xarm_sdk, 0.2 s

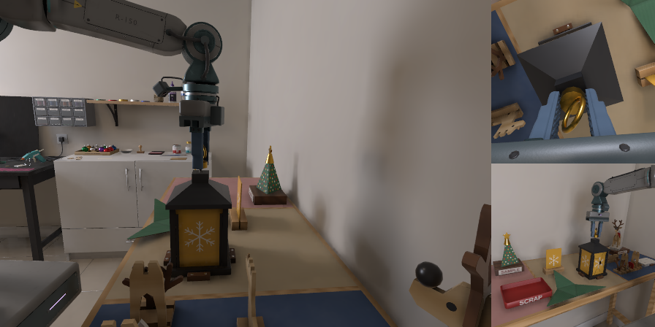R 488 155 223, -1 -1 -100, 14 99 -1, 27. Camera 579 -365 327, 0 98 -20, 100 0 3
arm.set_servo_cartesian([487.5, 154.8, 223.3, -179.6, -0.4, 171.9])
arm.set_gripper_position(208)

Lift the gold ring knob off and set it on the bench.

arm.set_servo_cartesian([487.5, 155.0, 224.9, -179.7, -0.4, 171.9])
arm.set_gripper_position(0)
